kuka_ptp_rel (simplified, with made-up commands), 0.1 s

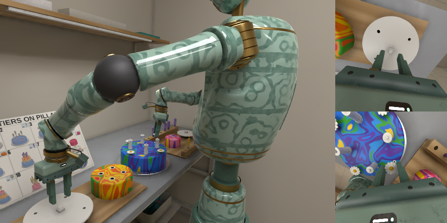R joints 24 39 -47 115 75 -110 59, 365 -187 937, 13 8 -99, 49 -87 -1, 32. L joints 72 45 -106 67 105 -67 28, 487 365 895, 0 0 -100, 27 96 0, 36. Torso joints 473. Base. Camera 55 821 1292, 24 -95 -21, -97 -26 6

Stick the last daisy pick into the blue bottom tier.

R: PTP_REL {A1 -0.32, A2 0.26, A3 0.20, A4 -0.05, A5 -0.48, A6 0.76, A7 -0.65}
R: GRIP(26.5)
